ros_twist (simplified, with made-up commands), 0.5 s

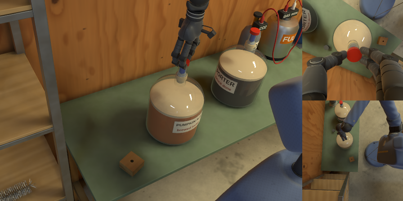R 649 -46 1080, -1 2 -100, -54 84 3, 30, tips 0 -25 175, 15 28 177, -15 28 177. Camera -181 530 1844, 62 -34 -71, -40 -91 9

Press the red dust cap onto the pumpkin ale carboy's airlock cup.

twist: {linear: {x: -0.001, y: -0.001, z: 0.022}, angular: {x: 0.00, y: 0.00, z: 0.00}}
gripper: {position: 0.016}
thumb: {thumb_x: 0.000, thumb_y: -0.045, thumb_z: 0.022}
index: {index_x: 0.000, index_y: 0.038, index_z: 0.015}
middle: {middle_x: 0.000, middle_y: 0.039, middle_z: 0.015}
